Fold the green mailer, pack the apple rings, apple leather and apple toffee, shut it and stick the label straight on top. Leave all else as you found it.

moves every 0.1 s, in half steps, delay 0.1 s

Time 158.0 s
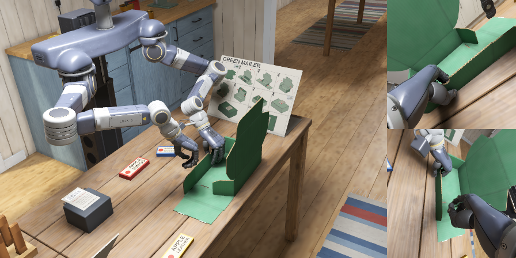C530 R480706543483598487589521540000t534579593i523603624m505542611r490542609l477546602e396640507 L508733586497600496422500563000t516461623i522448626m505450624r488452622l472451609e516677679

Rt500503498i501515493m500490489r501490490l504491492
Rt503500498i501514493m500491489r501491489l506493492
Rt510501494i501514492m500493489r501492489l508495491
Ri501511492m500496491r501493488l508496492
R499500498501502502500t502499499i501507494m500499493r501495490l507497493
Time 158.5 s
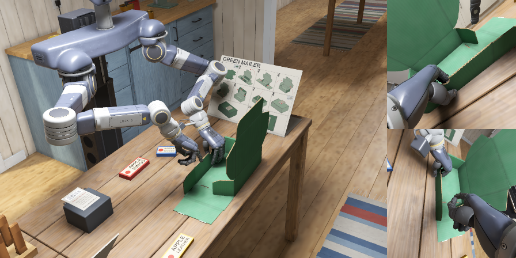C530 R480706543483598487589521540000t542584584i525628612m505527593r491527593l481531589e396640507 L508733586497600496422500563000t516461623i522448626m505450624r488452622l472451609e516677679

R508502477499508510500t497499502i501507494m500500495r501497492l506499494
R519504455496514518500i501509491m500501495r500499493e539484504
R525504445496516523500t497500501i501509491m500501495r500500494l505500495 Lt503467482m500508496r501507496
R525504445496518523500t497500501i501507492m500501495r499500495l504500495
R522504444496518523500m500501495r499501495l504500495 L498504501
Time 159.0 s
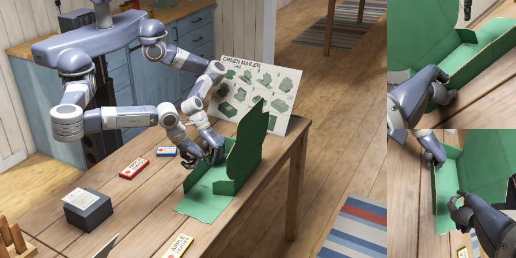C530 R484707533469594488589534530000t540583585i526641600m505527584r493524580l483528582e405638509 L508733586497600496422500563000t516461623i522449626m505450624r487452622l472451609e516677679

R519508448495516521500m500502496r499501495l504500495 L498508501
R512532468496510514500m500502496r499502496l503500495e540510510
R504558491m500502496r499502496l503500495e519524505
R500566504m500502496r499502496l502500495e514534504
R501560513m500502496r499502496l502500495e509532504
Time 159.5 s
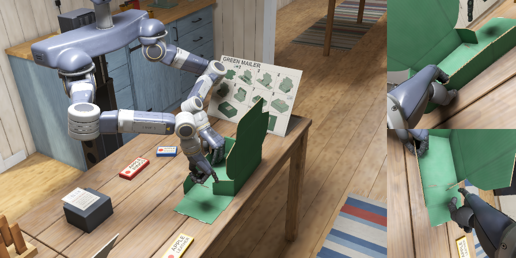C530 R487716525455589489587546520000t538583586i527643597m505530576r492526572l483527576e413642511 L508733586497600495422501563000t516461623i521449625m505450624r487453621l472451609e516678679

R508538532m500502496r499502496l501500496e523520508
R517520552m500503496r499503496l502501496e529512511
R527510558m500503496r500503497l502501496e541510516
R540508551i500501500m500503497r500503497l502501496e548508521
R551508538i500501499m500503497r499503497l501501496e556508526
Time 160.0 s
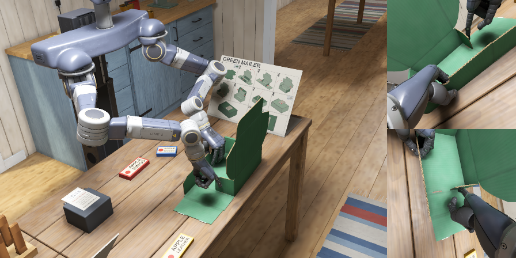C530 R492724535456589489587546520000t538583586i527643597m505534570r492530566l482528570e422645514 L508733586497600495422501563000t516461623i521449625m505450624r487453621l472451609e516677679

R557504525i500501499m500503497r499503497l501501496
R559500508i500501498m500503497r499503497l501502496
R555498497i501502497m500503497r499503497l501502497
R534498495i501503496r499503497l500502497
R506494499r499503498l499501497
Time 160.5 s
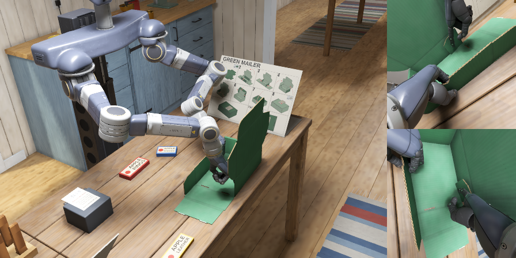C530 R507725539455589489586546520000t538583586i528642598m505539565r491535560l482530564e434648521 L508733585497600495422501563000t516461623i522449626m505450624r487453621l472451609e516678679

R476474502i497505494l499501497
R451450507i495505494l500502497e461464471
R440432503500500500500i495502497l501502497e449452466 Li497523488r502506497
R436428496500496500500i497499502l501503497e444456469
R423446492501492502500i500496506l500503497e436466471
